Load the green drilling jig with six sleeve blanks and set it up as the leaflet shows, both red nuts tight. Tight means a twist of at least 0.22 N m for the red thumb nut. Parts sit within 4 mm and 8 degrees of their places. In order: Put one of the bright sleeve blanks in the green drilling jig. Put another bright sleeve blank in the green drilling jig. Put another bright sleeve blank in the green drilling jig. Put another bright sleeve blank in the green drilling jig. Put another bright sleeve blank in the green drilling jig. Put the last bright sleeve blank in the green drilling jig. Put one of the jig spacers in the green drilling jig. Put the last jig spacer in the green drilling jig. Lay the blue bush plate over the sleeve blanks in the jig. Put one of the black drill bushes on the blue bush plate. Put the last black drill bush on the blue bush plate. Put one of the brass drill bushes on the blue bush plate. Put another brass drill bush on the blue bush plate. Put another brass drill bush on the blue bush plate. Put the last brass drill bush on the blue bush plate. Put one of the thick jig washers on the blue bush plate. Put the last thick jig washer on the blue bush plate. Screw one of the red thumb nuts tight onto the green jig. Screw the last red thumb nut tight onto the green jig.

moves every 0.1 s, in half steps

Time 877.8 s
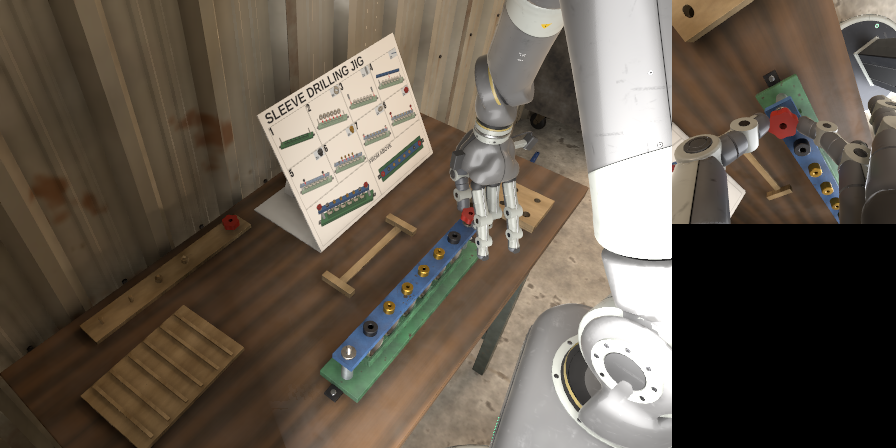C546 R569672428501600497530497405028t500472675i530599675m500524677r470595676e557529366

R500502500500504500500
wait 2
Rt500506499m500491498
Rt500501500m500499500
R500500500499498498500t500499500m500501500
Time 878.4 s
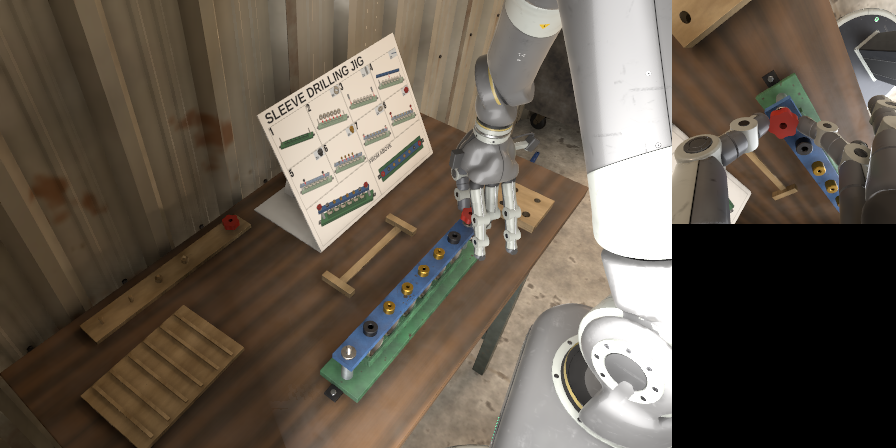C546 R569672428501600497528497404030t500471675i530599675m500525678r470595676e557529366

R500500500499492498500t500497500m500502500
R500500500500474500500t500497500m500503500
R500498500500450500500
R503496501498422501500
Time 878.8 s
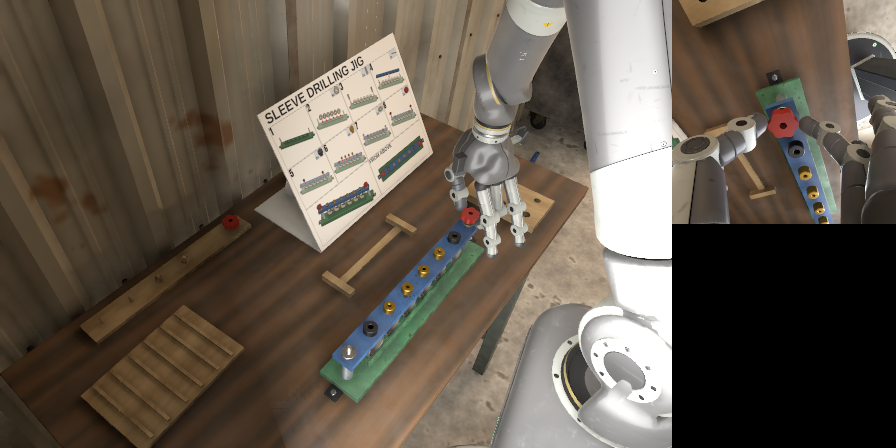C546 R569672428502600497555496417036t500468675i530599675m500528678r470595676e558528366

R500496500498398501500i500512493m500503500r500514492e538490501
R500496500500388500500t500499500i500515491r500517491
R500498500500386500500i500514491r500517490
R498500501500386500500i500510493r500516489
